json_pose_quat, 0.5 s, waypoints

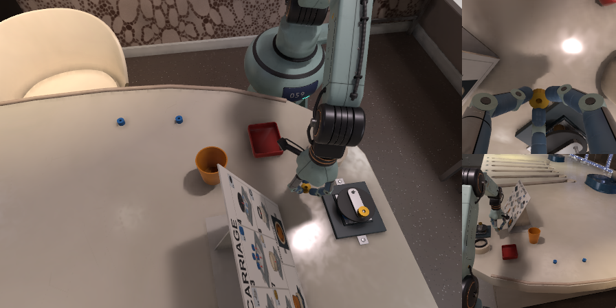R 522 -214 61, 0 0 -100, -13 99 0, 19, tips 0 -17 146, 15 9 146, -15 8 146. Base. Camera 778 -492 723, -51 16 -84, 29 96 1
{"arm": {"position": [0.522, -0.214, 0.061], "rotation": [0.001, 0.067, -0.998, -0.001], "gripper": 0.019, "thumb": [0.000, -0.017, 0.146], "index": [0.015, 0.009, 0.146], "middle": [-0.015, 0.008, 0.146]}, "base": [0.000, 0.000, 0.000]}

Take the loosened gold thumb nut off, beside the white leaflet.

{"arm": {"position": [0.519, -0.222, 0.019], "rotation": [-0.003, -0.042, -0.999, 0.001], "gripper": 0.003, "thumb": [0.000, -0.007, 0.141], "index": [0.003, 0.001, 0.139], "middle": [-0.003, 0.000, 0.139]}}
